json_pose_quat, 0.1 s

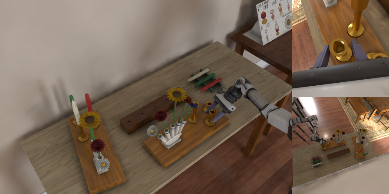R 605 419 95, 16 69 -71, 97 -23 0, 54. Base. Camera 56 1245 1202, 56 -42 -72, -60 -80 -1
{"arm": {"position": [0.605, 0.419, 0.095], "rotation": [0.239, -0.725, -0.573, -0.299], "gripper": 0.054}, "base": [0.000, 0.000, 0.000]}

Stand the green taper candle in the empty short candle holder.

{"arm": {"position": [0.601, 0.398, 0.122]}}
